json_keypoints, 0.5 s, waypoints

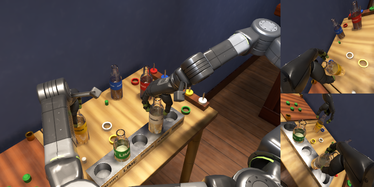R 423 153 149, 0 0 -100, 84 54 0, 44, tips 15 16 124, 24 76 126, 6 75 126, -10 43 56, -22 42 51. L 564 386 139, -1 0 -100, -89 46 1, 67, tips 15 -6 124, 24 -88 126, 6 -88 126, -10 -40 66, -21 -40 59. Base. Camera -27 530 775, 60 -41 -69, -56 -83 0
{"right": {"points": [423.1, 153.2, 269.0, 395.9, 135.8, 149.1, 449.8, 170.3, 148.9], "thumb": [15.4, 16.5, 124.5], "index": [23.6, 75.7, 125.7], "middle": [6.2, 75.3, 125.6], "ring": [-10.1, 42.7, 55.9], "little": [-22.0, 42.0, 51.1]}, "left": {"points": [564.5, 385.6, 258.5, 524.9, 405.9, 138.9, 602.2, 365.9, 138.2], "thumb": [15.3, -5.6, 124.3], "index": [23.6, -87.7, 125.6], "middle": [6.4, -87.6, 125.5], "ring": [-10.1, -40.0, 66.2], "little": [-21.1, -39.6, 59.2]}, "base": [0.0, 0.0, 0.000]}

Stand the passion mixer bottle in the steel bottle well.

{"right": {"points": [422.9, 152.5, 257.8, 402.1, 139.3, 137.8, 443.4, 165.8, 137.8], "thumb": [18.1, 40.5, 119.4], "index": [21.4, 61.7, 122.7], "middle": [6.1, 63.3, 122.3], "ring": [-10.2, 42.5, 55.8], "little": [-20.8, 40.2, 52.5]}, "left": {"points": [563.0, 385.9, 246.0, 524.2, 406.6, 126.0, 602.3, 366.1, 126.0], "thumb": [15.1, -5.3, 124.3], "index": [23.5, -88.3, 125.3], "middle": [6.3, -87.4, 125.5], "ring": [-10.2, -40.2, 65.7], "little": [-21.1, -39.8, 59.1]}, "base": [0.1, 0.4, 0.000]}
